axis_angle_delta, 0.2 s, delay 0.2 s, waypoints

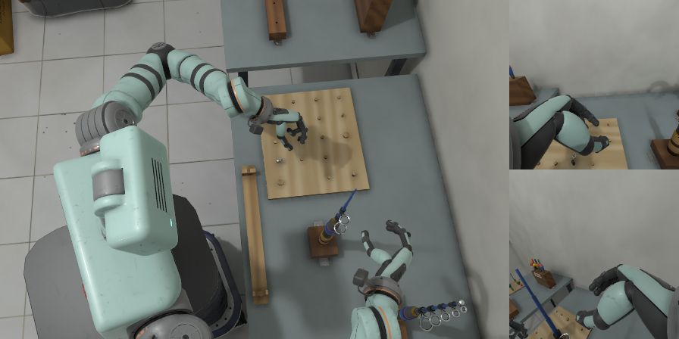R 515 -173 410, 4 86 -50, 100 -5 -1, 38, tips 13 14 104, 18 64 105, 4 65 105. L 484 116 237, 8 -59 -80, -99 -13 0, 11, tips 13 -23 105, 13 -57 105, 5 -36 62. Base. Camera 225 -274 1305, 12 32 -94, 93 -37 0

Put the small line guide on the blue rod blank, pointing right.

right position: 0.0 0.0 0.0; rotation: -0.65 -0.61 0.45 0.8; gripper: 3.8; thumb: 0.0 0.0 0.0; index: 0.0 0.0 -0.1; middle: 0.0 0.0 0.0
left position: -0.9 7.4 -5.2; rotation: 0.06 0.03 1.00 17.7; gripper: 1.1; thumb: 0.0 0.0 0.0; index: 0.0 0.0 0.0; middle: 0.1 0.0 0.0
base: 0.0 -0.1 0.0
